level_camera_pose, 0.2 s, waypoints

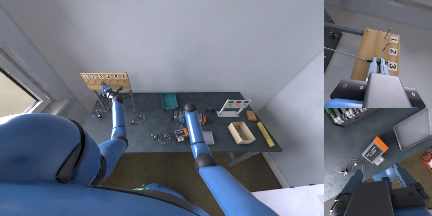R 176 736 444, 0 100 0, 93 0 -36, 94. L -473 542 702, -71 0 70, -1 -100 -1, 11. Base. Camera 918, 0 75 66, 100 0 0
R544684361500600500593500464094 L382636426429500570499400499011 B500500500

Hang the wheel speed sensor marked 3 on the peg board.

L382636426429500570499400499026
